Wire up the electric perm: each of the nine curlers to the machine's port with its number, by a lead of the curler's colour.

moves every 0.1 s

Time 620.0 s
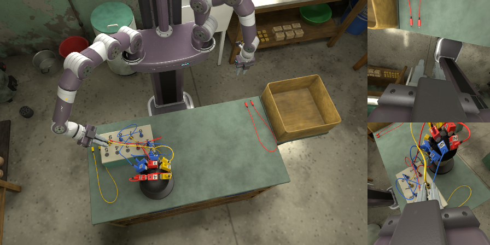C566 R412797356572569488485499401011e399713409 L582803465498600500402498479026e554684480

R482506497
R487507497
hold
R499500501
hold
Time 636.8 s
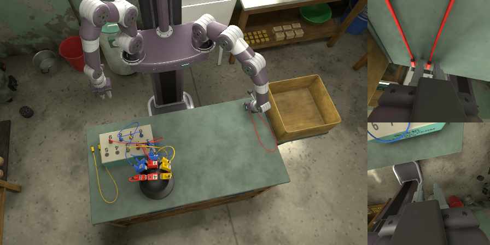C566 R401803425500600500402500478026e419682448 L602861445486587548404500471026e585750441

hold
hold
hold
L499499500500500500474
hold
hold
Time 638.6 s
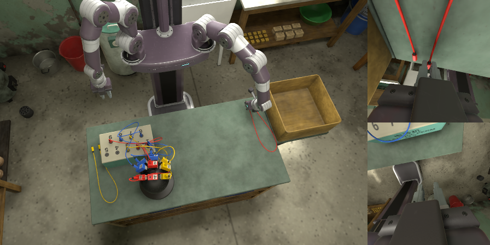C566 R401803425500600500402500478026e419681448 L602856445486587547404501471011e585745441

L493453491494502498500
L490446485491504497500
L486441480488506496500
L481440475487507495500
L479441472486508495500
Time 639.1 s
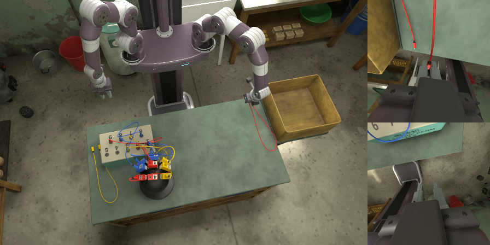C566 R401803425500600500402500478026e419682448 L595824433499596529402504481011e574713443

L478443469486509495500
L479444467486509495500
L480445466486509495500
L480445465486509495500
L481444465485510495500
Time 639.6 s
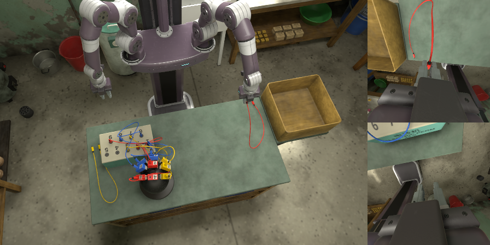C566 R401803425500600500402500478026e419681448 L584795415512599502401512496011e554688453

L482444466485510495500
L484442466485510494500
L485441467485510494500
L487439469485511494500
L489438472485511493500
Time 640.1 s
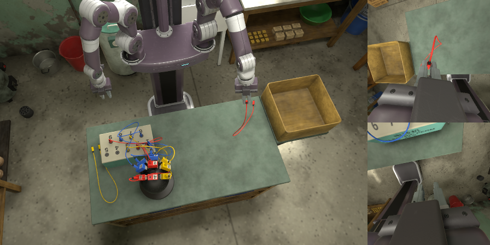C566 R401803425500600500402500478026e419681448 L576763397521594472404525510011e541675467

L491437475486511493500
L494437478486510493500
L498434482485510493500
L500433487486510493500
L502434491486510493500
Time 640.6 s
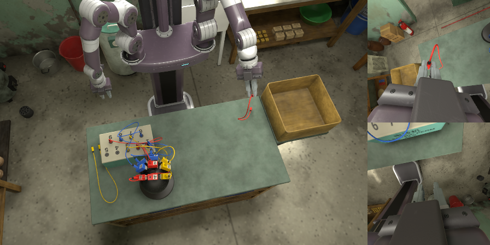C566 R401803425500600500402500478026e419682448 L574728387525579445411541519011e534669481

L505434494486510493500
L506440497488508493500
Re500500501 L507448499491506494500e496493511
L506459500494504497500
L505471501
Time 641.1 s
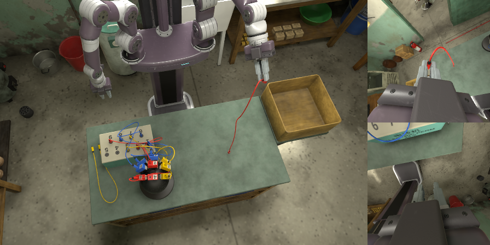C566 R401803425500600500402500478026e419681448 L577701386524567430418553521011e531666488

L503485501
hold
hold
hold
hold
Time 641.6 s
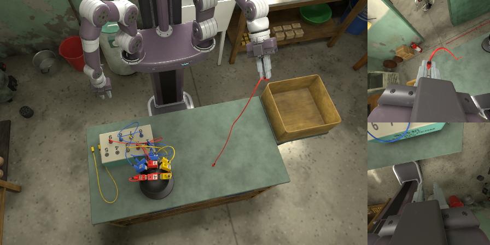C566 R401803425500600500402500478026e419682448 L577698386525566429418553521011e531666488

hold
hold
L501500500
hold
hold
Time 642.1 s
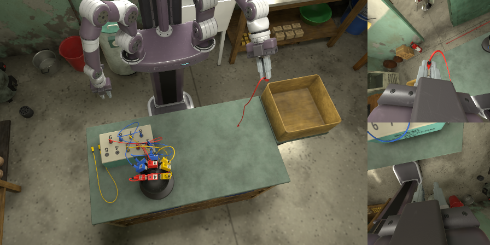C566 R401803425500600500402500478026e419682448 L578698386525567429418553521011e532666488

hold
hold
hold
hold
hold
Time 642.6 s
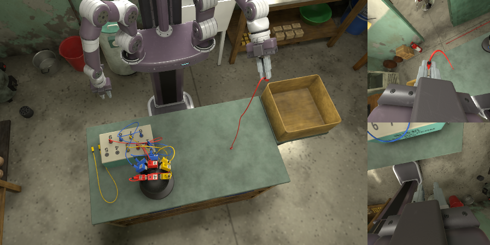C566 R401803425500600500402500478026e419682448 L578698386525567429418553521011e532666488

hold
hold
hold
hold
hold
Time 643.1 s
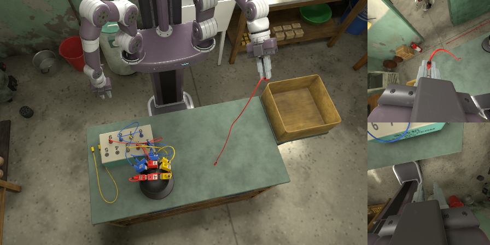C566 R401803425500600500402500478026e419682448 L578698386525567429418553521011e532666488

hold
hold
hold
hold
hold
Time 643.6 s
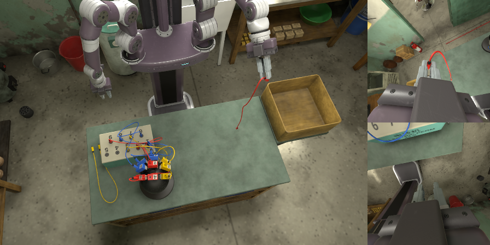C566 R401803425500600500402500478026e419682448 L578698386525567429418553521011e532666488

hold
L499500500
L491503496
L481506490
L470509482500499502500
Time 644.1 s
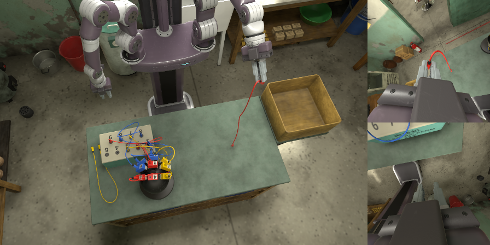C566 R401803425500600500402500478026e419682448 L572700382525567430417552521011e531666487

L461513477500498505500
L452516472499498507500
L446518469499498508500
L444518468499498508500
L443519467499497508500
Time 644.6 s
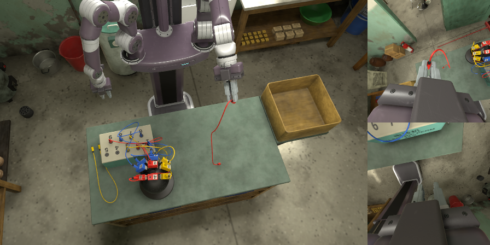C566 R401803425500600500402500478026e419682448 L545710366520569431411542516011e530668477

L443519467498497508500
L443519467498498508500
L443519468498498508500
L444520468498498508500
L445523468498498509500
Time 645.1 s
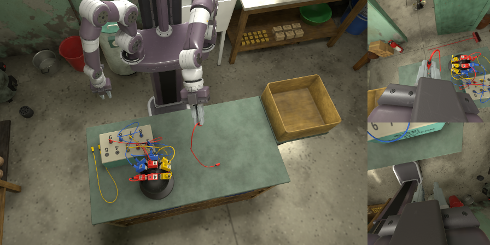C566 R401803425500600500402500478026e419682449 L514721348515570430405530510011e522674458

L446526468498499509500
L449530469497499508500
L452534470497499508500
L455539471497499509500
L459543472497499509500
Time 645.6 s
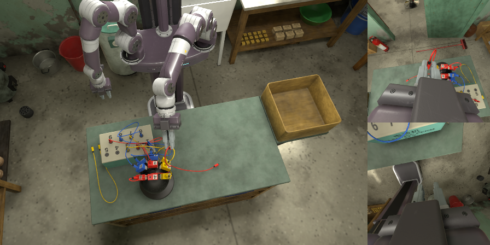C566 R401803425500600500402500478026e419682449 L488740331506569428401515506011e510690439

L462548474498499509500
L465551475498500508500
L470554478498500508500
L475556480498500508500
L481555485498500507500
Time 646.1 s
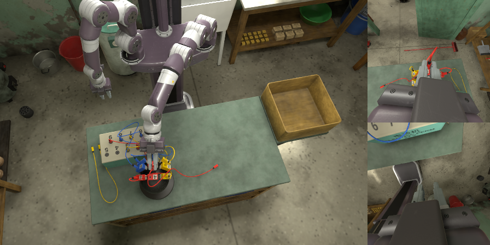C566 R401803425500600500402500478026e419681449 L470769319498568427400502505011e500716425

L486550489498500506500
L492539494
L497529498
L501516500
hold
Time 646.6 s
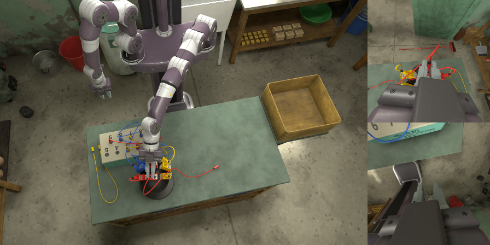C566 R401803425500600500402500478026e419681449 L467786316495567426400498505011e498732421

L502499501
hold
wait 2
L501499502
L500500502
L499502502
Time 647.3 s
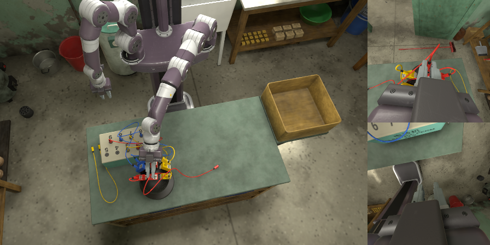C566 R401803425500600500402500478026e419681449 L467786316495567426400498505011e498732421

L499503503
L499504503500500501500
Re500500500 L498504503e498500499
L498504502
L498504502
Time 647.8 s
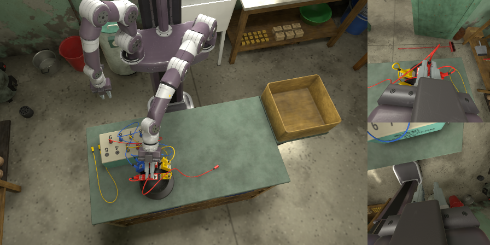C566 R401803425500600500402500478026e419681449 L466788316495567426400497504011e497733420

L499504502
L500504503
L500504503
L500504503
L501504503
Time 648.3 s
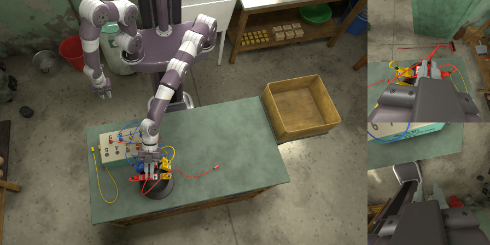C566 R401803425500600500402500478026e419682449 L465791317495567426400497504011e496735421

L501504503
L501504503
L501504503
L501502503
L501502502
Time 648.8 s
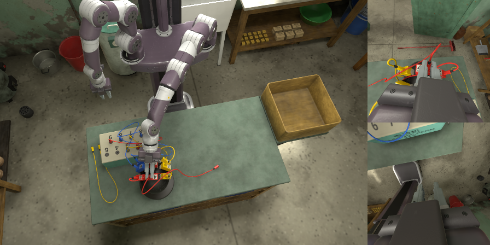C566 R401803425500600500402500478026e419682449 L465794317495567426400497505011e496735421

L501502502
L501502502
L501503503
L501504503
L501504503
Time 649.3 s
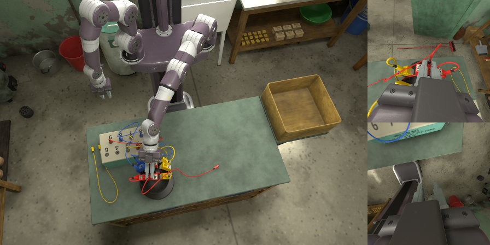C566 R401803425500600500402500478026e419682449 L465795317495566425400497505011e496736421

L501505503
L500506504
L500507504
L501508504
L501509504
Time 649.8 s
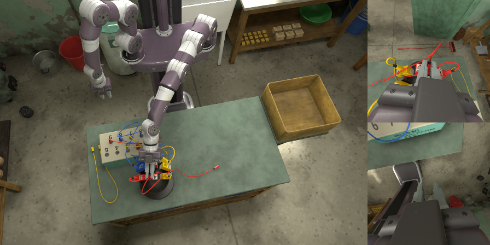C566 R401803425500600500402500478026e419682449 L465795317495566425400497505011e496737421

L501510504
L501511504
L500512505
L500512505
L500512505
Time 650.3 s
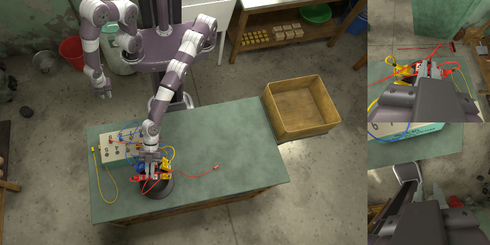C566 R401803425500600500402500478026e419682449 L465796318495565425400497504011e496738421

L500512505
L500514505
L500515505
L500516506
L500500501502500500500
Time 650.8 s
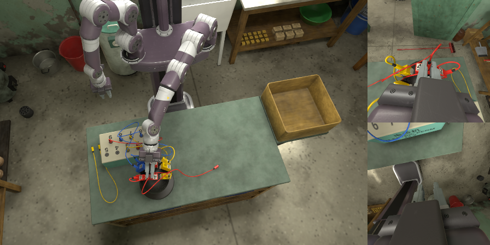C566 R401803425500600500402500478026e419682448 L465796318495564424400497504011e496738421

hold
hold
hold
hold
hold
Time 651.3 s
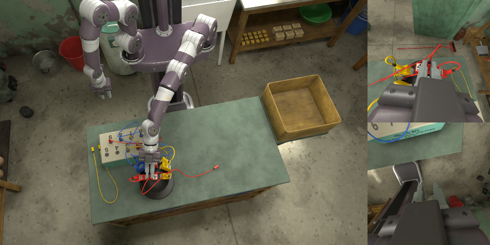C566 R401803425500600500402500478026e419682449 L465797318495566425400497504011e496738421

L500500502501501500515
hold
hold
hold
L501499502
hold
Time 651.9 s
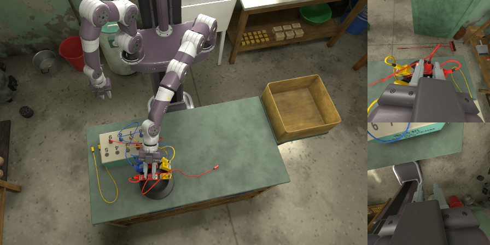C566 R401803425500600500402500478026e419682449 L465797318495567426400497505026e496737421

L501495505
L502488512
L504478521
L506469529
L511461535502500499500
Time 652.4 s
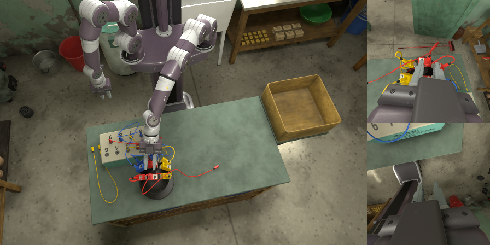C566 R401803425500600500402500478026e419682449 L466787327494567426400497505026e498723427

L517455540506501496500
L525454543509502494500
L534458542511503493500
L542469537513504493500
L547484529514506494500
